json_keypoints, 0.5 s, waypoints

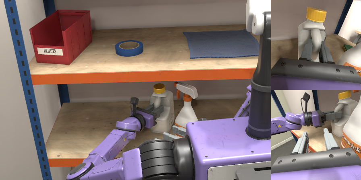R 480 147 971, 74 67 -5, 67 -74 0, 45. L 664 172 973, 74 -67 -5, -67 -74 0, 24. Camera -707 340 1807, 88 -5 -47, -9 -99 -6
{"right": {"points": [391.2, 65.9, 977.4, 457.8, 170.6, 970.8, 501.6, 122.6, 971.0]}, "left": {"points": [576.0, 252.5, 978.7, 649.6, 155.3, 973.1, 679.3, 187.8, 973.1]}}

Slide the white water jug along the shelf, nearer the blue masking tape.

{"right": {"points": [391.0, 66.3, 977.5, 457.7, 171.0, 970.9, 501.5, 123.0, 971.0]}, "left": {"points": [502.6, 278.4, 977.2, 609.2, 220.3, 971.8, 622.0, 256.3, 971.8]}}
